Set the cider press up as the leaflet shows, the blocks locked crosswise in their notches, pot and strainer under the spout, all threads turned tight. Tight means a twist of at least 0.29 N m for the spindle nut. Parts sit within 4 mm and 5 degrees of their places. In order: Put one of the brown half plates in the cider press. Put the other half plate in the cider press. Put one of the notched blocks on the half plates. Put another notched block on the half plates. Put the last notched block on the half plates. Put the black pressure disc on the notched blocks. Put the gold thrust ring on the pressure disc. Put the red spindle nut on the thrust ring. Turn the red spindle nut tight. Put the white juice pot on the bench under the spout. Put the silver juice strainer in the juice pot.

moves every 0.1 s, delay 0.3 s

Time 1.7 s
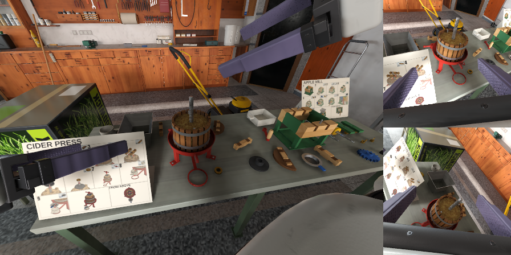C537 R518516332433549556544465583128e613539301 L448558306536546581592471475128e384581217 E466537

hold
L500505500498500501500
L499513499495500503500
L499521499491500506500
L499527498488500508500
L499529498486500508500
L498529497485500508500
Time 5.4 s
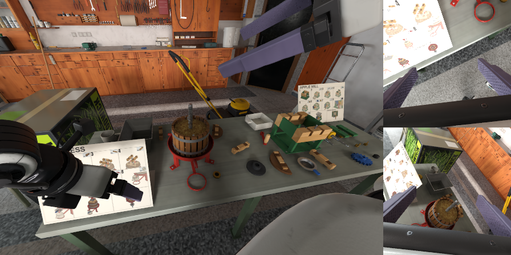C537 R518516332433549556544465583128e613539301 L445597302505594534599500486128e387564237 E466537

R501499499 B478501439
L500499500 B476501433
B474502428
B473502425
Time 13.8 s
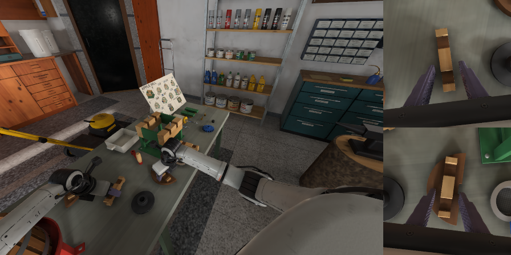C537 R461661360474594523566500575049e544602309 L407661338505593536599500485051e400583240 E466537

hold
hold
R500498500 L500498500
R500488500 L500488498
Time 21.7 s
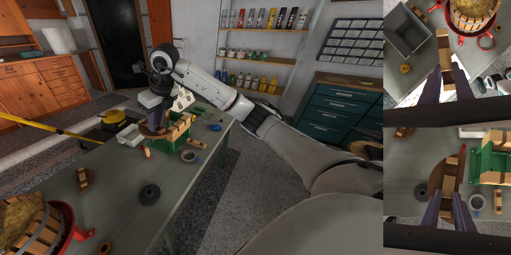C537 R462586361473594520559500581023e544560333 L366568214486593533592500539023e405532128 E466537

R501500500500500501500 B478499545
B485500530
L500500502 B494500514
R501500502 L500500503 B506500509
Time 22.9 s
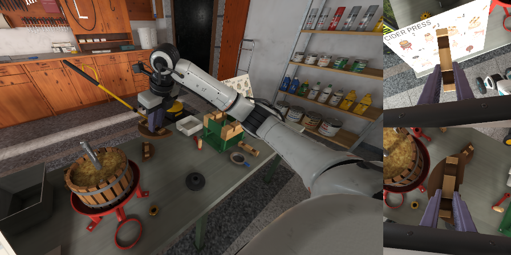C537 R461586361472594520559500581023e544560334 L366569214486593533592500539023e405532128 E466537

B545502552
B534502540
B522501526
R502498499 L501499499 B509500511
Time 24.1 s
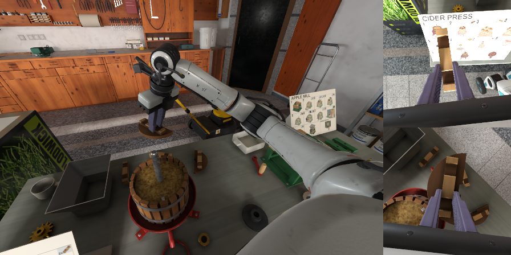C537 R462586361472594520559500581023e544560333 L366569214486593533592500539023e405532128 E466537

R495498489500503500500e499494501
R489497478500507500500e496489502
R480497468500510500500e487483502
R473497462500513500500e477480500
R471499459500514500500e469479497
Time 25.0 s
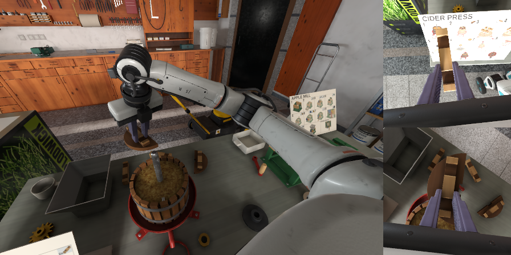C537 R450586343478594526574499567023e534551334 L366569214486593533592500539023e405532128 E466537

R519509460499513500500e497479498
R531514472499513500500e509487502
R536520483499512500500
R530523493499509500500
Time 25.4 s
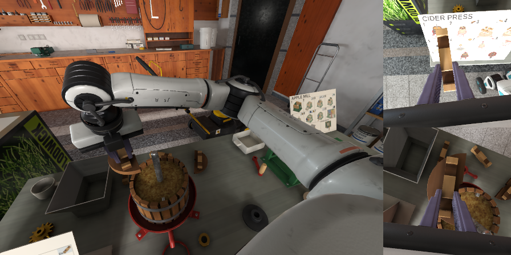C537 R445588323483594531587500549023e525540332 L366568214486593533592500539023e405532128 E466537

R520521500499506499500
R510512502499503499500
hold
R501500500
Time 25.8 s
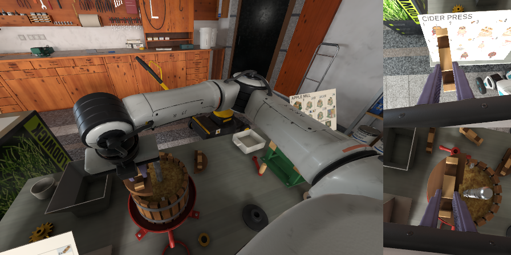C537 R458596314488594533594501533023e530540333 L366568214486593533592500539023e405532128 E466537

hold
hold
R501503501
R503506501
R503507501
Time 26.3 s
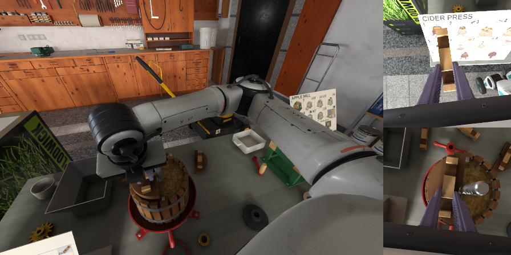C537 R461599315489594532595500531023e532542333 L366568214486593533592500539023e405532128 E466537

R501506501
R500506500
R500507500
R500509500
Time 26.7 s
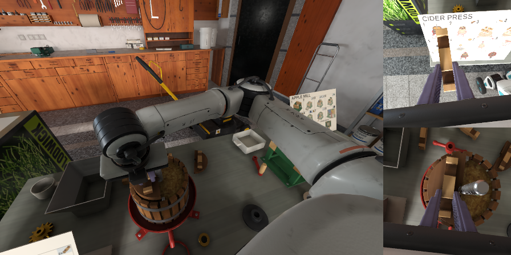C537 R462602315489594532595500531023e533543334 L366568214486593533592500539023e405532128 E466537

R500509500
R500507500
R500505500
hold
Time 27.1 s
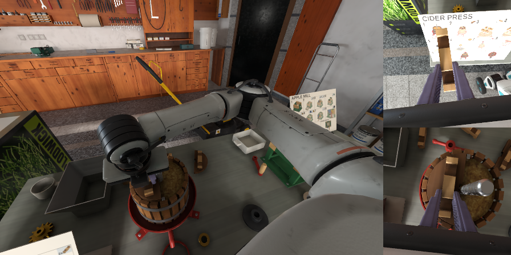C537 R462605315489594532595500531023e533545334 L366568214486593533592500539023e405532128 E466537

hold
R500501500500501500510
R500501500500501500508
R500501500500500500500
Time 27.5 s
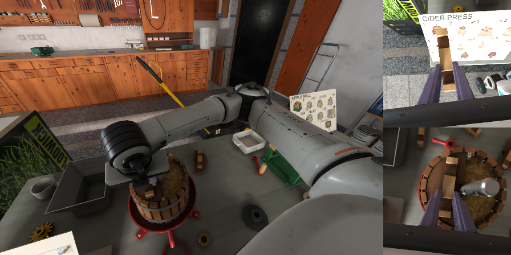C537 R462607315489594533595500531023e533546334 L366568214486593533592500539023e405532128 E466537

hold
hold
hold
R500498499
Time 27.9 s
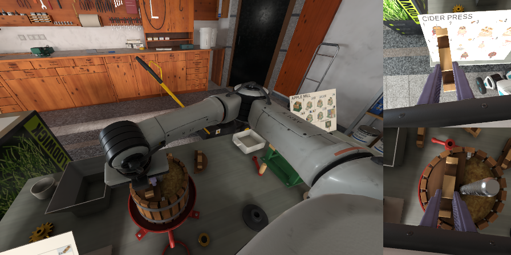C537 R462607315490594533595500530032e532546334 L366568214486593533592500539023e405532128 E466537

R502489495
R504477491e499484500
R509465487500501500500e500468499
R515460485500503500500e505457498
R525465490500503500500e515461497
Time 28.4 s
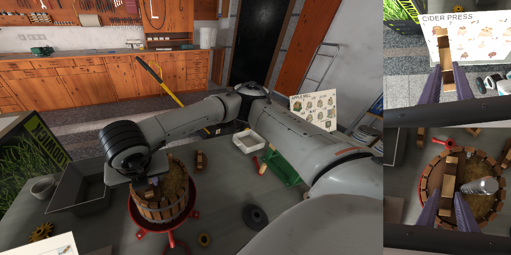C537 R463606314490594533595500530031e532545334 L366568214486593533592500539023e405532128 E466537

R533474498500503500500e527476500
R539489510499504499500e538493503
R542501521499504499500
R540510530500504499500
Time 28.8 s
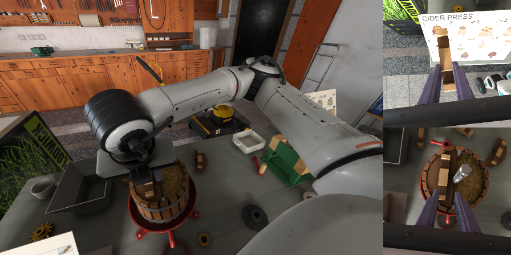C537 R469590309490594533596501527031e536530333 L366569214486593533592500539023e405532128 E466537

R536515534500504499500
R531519537500504499500
R526521540500505500500
R522523542500505500500
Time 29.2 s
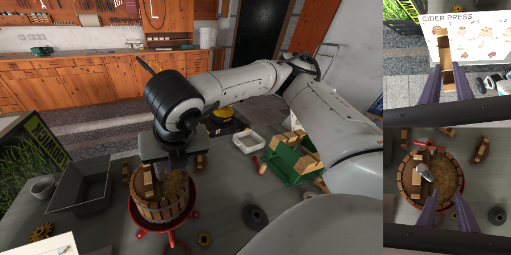C537 R487589317492594534598501522031e556530334 L366568214486593533592500539023e405532128 E466537

R519524543500504500500
R516525543501504500500
R513526543501505500500
R510529542500505500500
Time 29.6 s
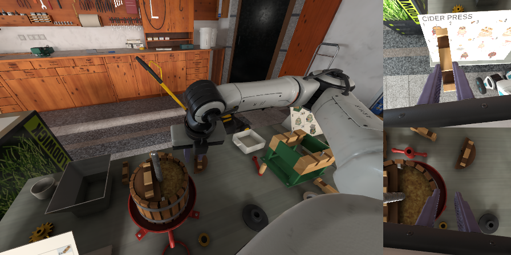C537 R499598334494594533599501515031e575538330 L366568214486593533592500539023e405532128 E466537

R508531541500505500500
R506533539501505500500
R503535537501504500500
R502539533501504500500
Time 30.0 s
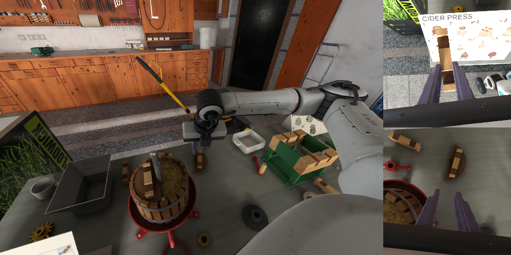C537 R505610353497594533600500508031e582544328 L366568214486593533592500539023e405532128 E466537

R501543529501504501500
R499545523501505501500
R499545517501504501500e484515504
R498538511501503501500e486512503
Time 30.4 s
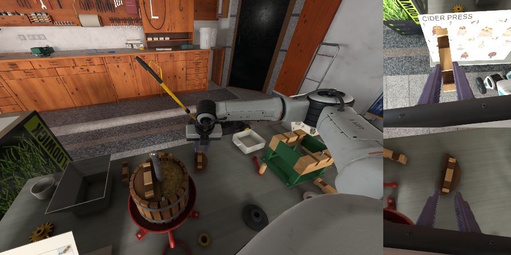C537 R508626370500594533600499501031e580550329 L366568214486593533592500539023e405532128 E466537

R498528506
R498514502
R499504500500500500500
hold
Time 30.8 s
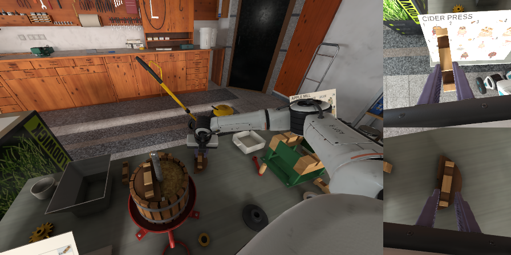C537 R509645378502594533600500495031e574556330 L366569214486593533592500539023e405532128 E466537

hold
R499512503500500500519
R500524505
R501528505
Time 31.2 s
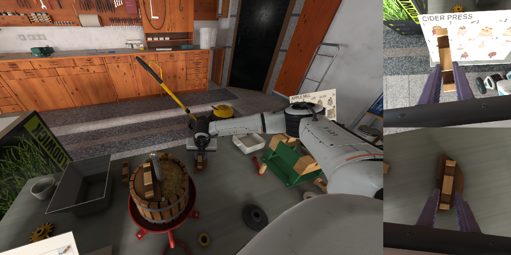C537 R508649379502594534600500495031e572558330 L366569214486593533592500539023e405532128 E466537

R500523504
R500513502
R500504500
hold
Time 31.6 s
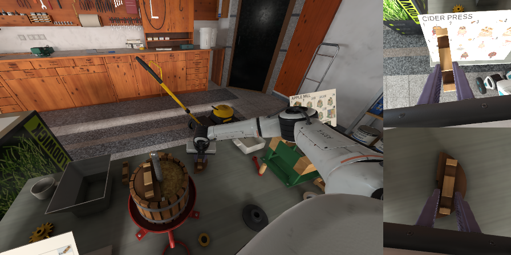C537 R508657380502594533600500495031e569562330 L366569214486593533592500539023e405532128 E466537

hold
hold
hold
R500500500500500500460
R500500500500500500460
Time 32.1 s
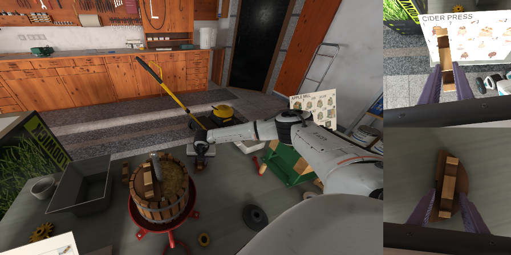C537 R508661381502594534600500495050e568564330 L366569214486593533592500539023e405532128 E466537

R500500500500500500460
R500500500500500500460
R500500500500500500476
hold
R500494499
R500483498500499500500
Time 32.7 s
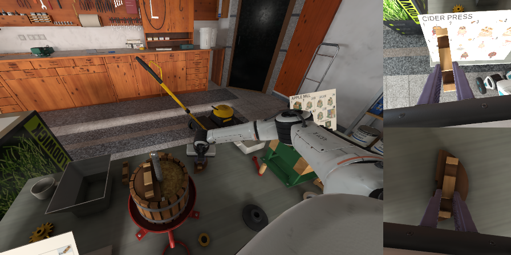C537 R508661381502594534600500495023e568564330 L366569214486593533592500539023e405532128 E466537

R501471493500498500500
R504462484500497500500
R505458479500497500500e523480496
R505457477500497500500e520478496
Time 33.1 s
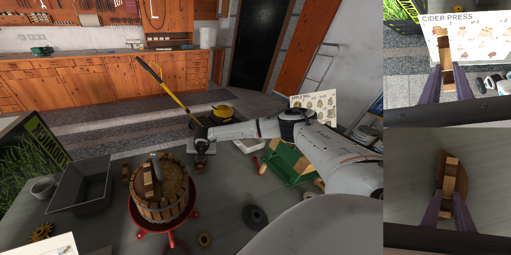C537 R508656380501594534600500496023e570562330 L366569214486593533592500539023e405532128 E466537

R504458475499496500500e518481495
R502458474499496500500
R501459473500495500500
R500460471500495499500
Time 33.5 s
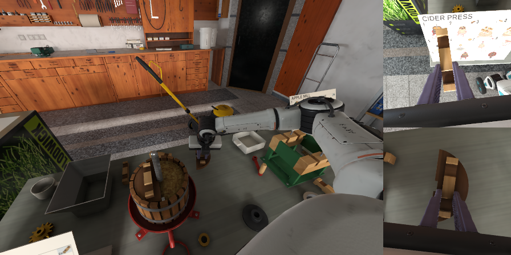C537 R510637370499594534600500501023e579553328 L366569214486593533592500539023e405532128 E466537

R498460470499495499500
R496461470499495500500
R493463469500495500500
R490465467500495499500
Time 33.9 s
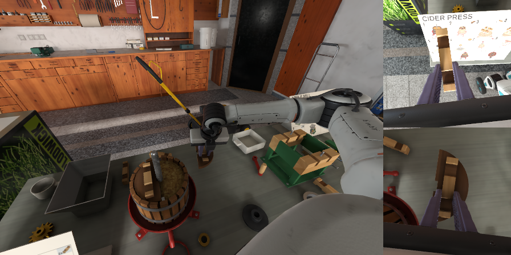C537 R510619358497594534600500509023e586547326 L366568214486593533592500539023e405532128 E466537

R485468465499495499500
R480472464499495500500e478485510
R475478464500495500500
R469484465500495500500
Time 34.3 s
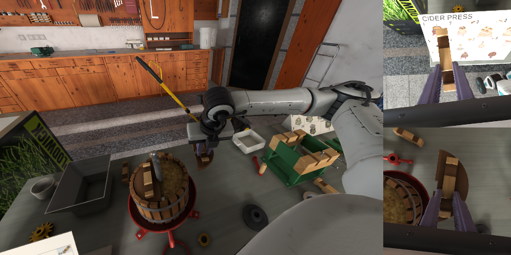C537 R507603344494594534599500517023e586543326 L366568214486593533592500539023e405532128 E466537

R464493468499495500500
R461502472499495500500
R466509479500496500500
R475514488500497501500e472502503
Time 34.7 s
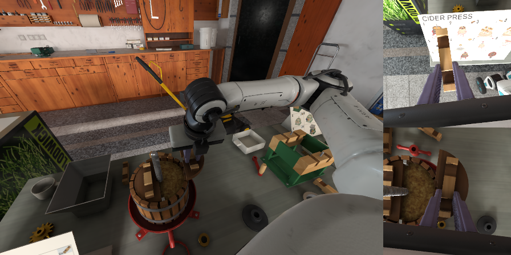C537 R494595329492594533597500524023e573538331 L366569214486593533592500539023e405532128 E466537

R486512494500498501500
R495505498
hold
hold
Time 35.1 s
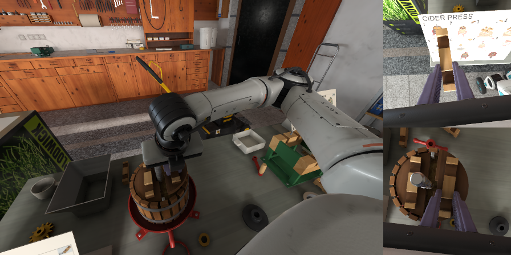C537 R481599321491594532596500529023e555537335 L366569214486593533592500539023e405532128 E466537

R498503500
R496506500
R497507501
R498506501
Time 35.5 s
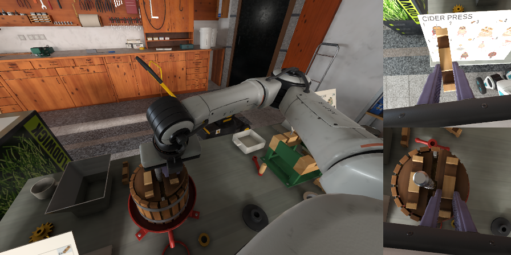C537 R481600321490594532596500530023e553538335 L366568214486593533592500539023e405532128 E466537

R500506500
R500507500
R500509500
R500509500
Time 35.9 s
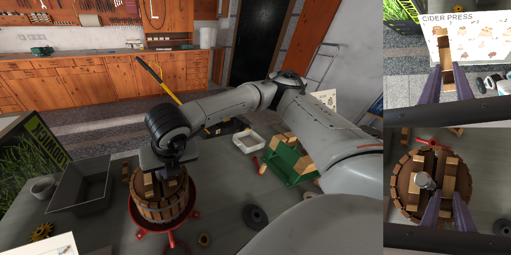C537 R479603321490594532596500530023e552539335 L366568214486593533592500539023e405532128 E466537

R500507500
R500505500
hold
hold
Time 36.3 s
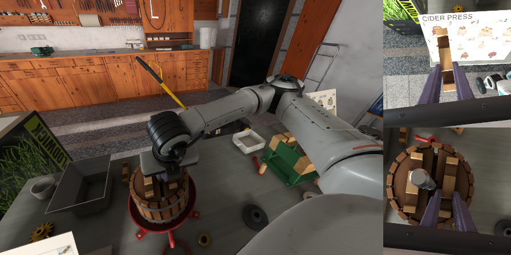C537 R479607321490594532596500530023e552541335 L366568214486593533592500539023e405532128 E466537

R500502500500500500510
R500502500500500500508
hold
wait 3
R501493497500499500500
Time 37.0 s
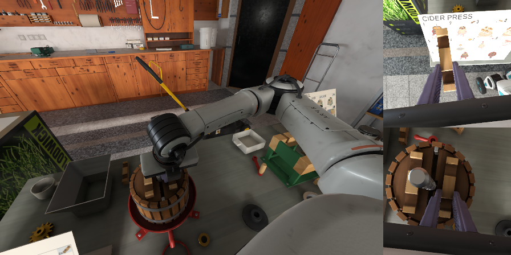C537 R479608321490594532596500530032e552542335 L366569214486593533592500539023e405532128 E466537

R502481493500498500500
R506473494501496499500
R512470500501493499500
R517473513501490498500
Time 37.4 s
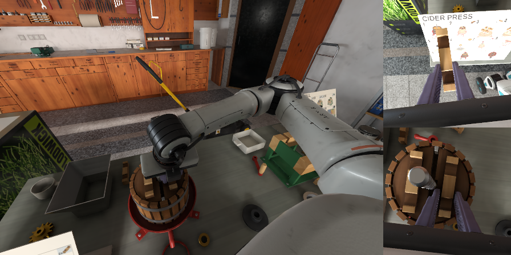C537 R479607320490594532595500530031e552542335 L366568214486593533592500539023e405532128 E466537

R522481529502488497500
R520491541502487497500
R514500548502486498500
R508509551502485498500e529505491
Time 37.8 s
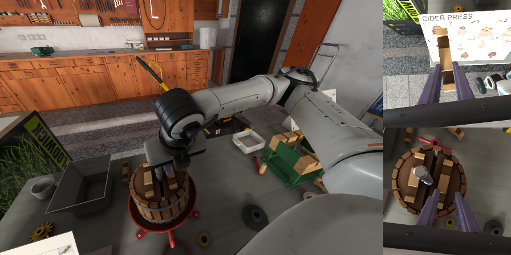C537 R484595321488594533592498540031e559536334 L366569214486593533592500539023e405532128 E466537

R501515551503484497500e516507495
R494518549504484498500e506509498
R488523547504485498500 Le500500500
R482525544504485499500
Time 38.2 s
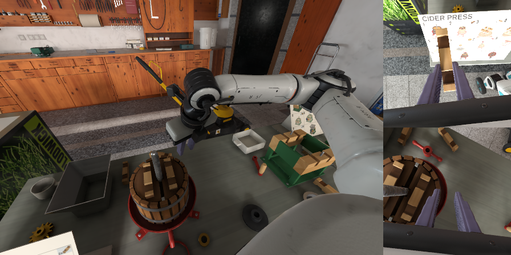C537 R491594341484594532581494559031e576538330 L366568214486593533592500539023e405532128 E466537

R478527541504484499500
R475530538504485499500
R472531535504485499500
R470532532504485500500
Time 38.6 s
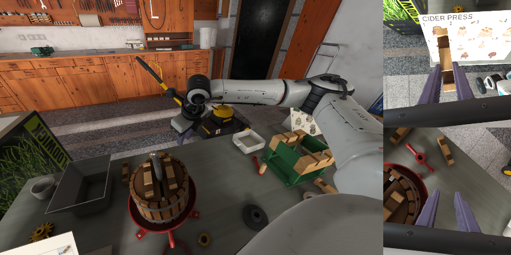C537 R487604362480593532565488575031e575541331 L366569214486593533592500539023e405532128 E466537

R469534529504486500500
R469536526504486500500
R469539523504486501500
R471542519504487501500
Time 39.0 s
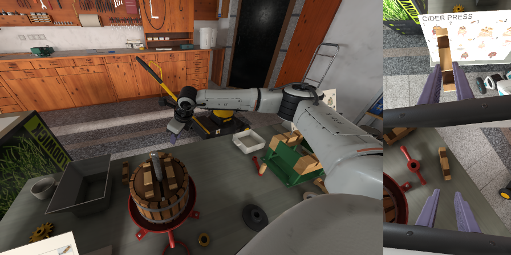C537 R476617379475592531545483588031e564548334 L366569214486593533592500539023e405532128 E466537

R475544515504488501500
R480541511503490501500
R487534506502493500500
R492522502
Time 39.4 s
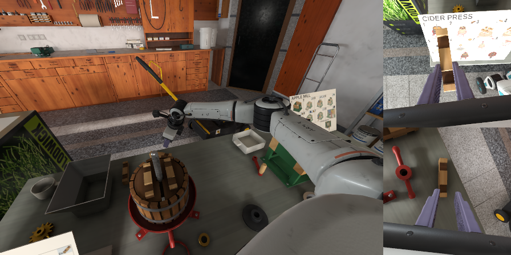C537 R464634390469590529526479594031e549557334 L366569214486593533592500539023e405532128 E466537

R496510500501499501500
hold
hold
R499500499
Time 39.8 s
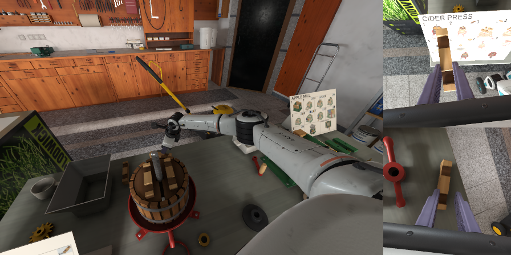C537 R458649393466590528516476596031e539565332 L366569214486593533592500539023e405532128 E466537

R499502500500500500519
R499505501
R499508500
R498509500
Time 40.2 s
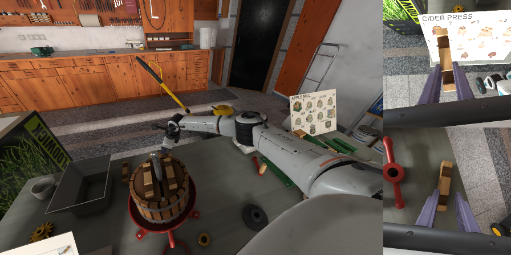C537 R458649393465589529516476596031e539566332 L366569214486593533592500539023e405532128 E466537

R498510501
R498511500
R498514501
R497518502
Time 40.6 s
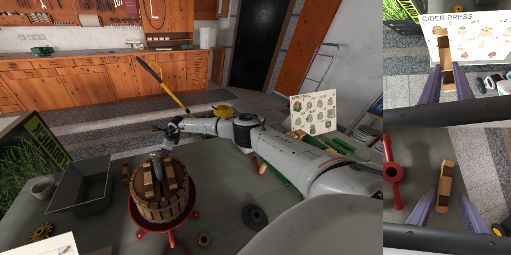C537 R457652393465589528516476596050e537567331 L366569214486593533592500539023e405532128 E466537

R497516502
R499509501
hold
hold
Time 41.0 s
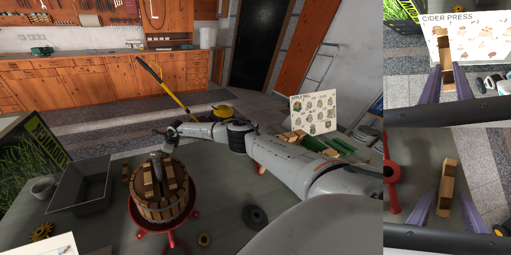C537 R456659394465589528516476596050e533571329 L366569214486593533592500539023e405532128 E466537

hold
R500499500500500500460
R500499500500500500460
R500500500500500500460
hold
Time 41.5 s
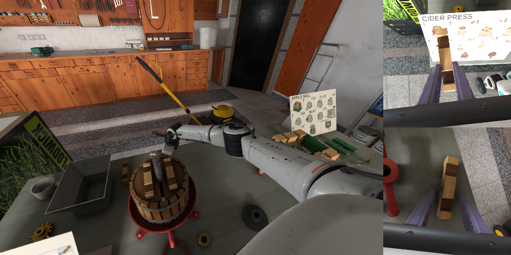C537 R456661394465589528516476596050e531572328 L366569214486593533592500539023e405532128 E466537

R500500499500500500460
R500500499500500500473
R500501500
hold
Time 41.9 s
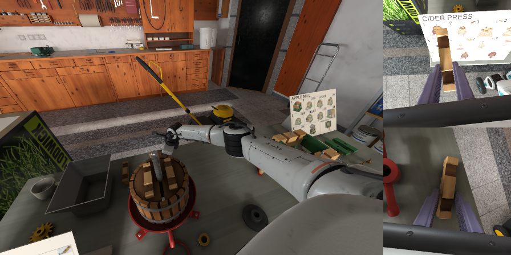C537 R456661394465589528516476596027e531572328 L366569214486593533592500539023e405532128 E466537

R500494500
R500482499499499500500
R503468495498496500500
R510459488497494500500
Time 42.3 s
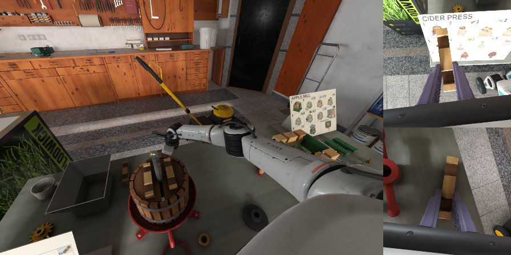C537 R456661394464589529516476596023e531572328 L366569214486593533592500539023e405532128 E466537

R514455483496494500500
R517454480496493500500
R518455478496493500500
R519456477496493500500
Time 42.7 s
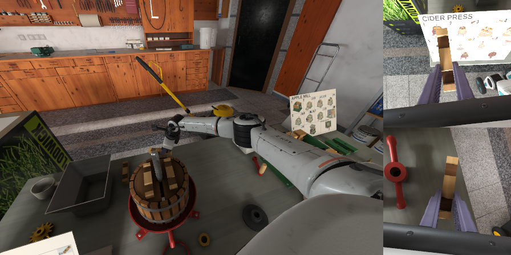C537 R458648391463590525511478597023e540566332 L366569214486593533592500539023e405532128 E466537

R519456477496493500500
R519456477495494500500
R519456477495494500500e524480498
R519456477496493500500e523479497
